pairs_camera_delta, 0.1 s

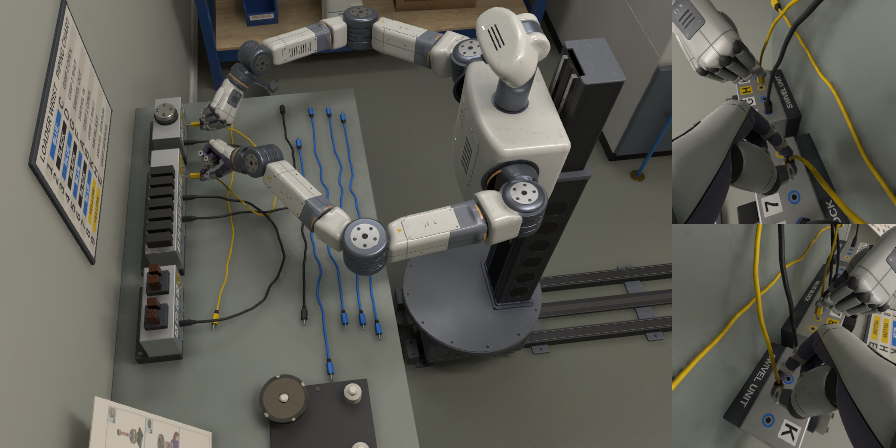R -348 -267 1720, -81 30 49, 7 90 -44, 0, tips 13 36 124, 16 56 126, 7 44 66, -10 41 59, -22 41 54. L -328 -126 1622, -77 49 41, 22 80 -56, 0, tips 13 -36 124, 16 -55 125, 7 -44 66, -10 -41 59, -21 -40 53. Base. Camera 1322, -2 -57 -82

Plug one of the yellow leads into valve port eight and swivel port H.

R: position x=-4 y=-1 z=+1 rotation rx=+0.0 ry=-0.1 rz=+0.0 grip=+1 thumb thumb_x=+1 thumb_y=+6 thumb_z=-2 index index_x=+1 index_y=-6 index_z=-2 middle middle_x=+0 middle_y=+0 middle_z=-1 ring ring_x=+0 ring_y=+0 ring_z=+0 little little_x=+1 little_y=+0 little_z=+0 | L: position x=-3 y=+2 z=-1 thumb thumb_x=+2 thumb_y=-5 thumb_z=-1 index index_x=+0 index_y=+3 index_z=-1 middle middle_x=+0 middle_y=+0 middle_z=+0 ring ring_x=+0 ring_y=+0 ring_z=+0 little little_x=+0 little_y=+0 little_z=+0
